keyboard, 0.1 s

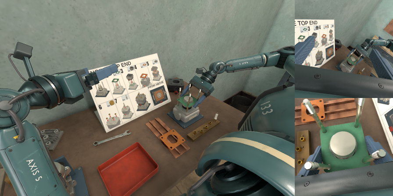R 203 419 559, -64 70 -32, -55 -12 83, 81. L -143 156 354, 48 7 88, 86 -26 -45, 110. Base. Camera 525, -1 58 81, 100 2 0

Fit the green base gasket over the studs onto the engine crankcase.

R> f6 x1
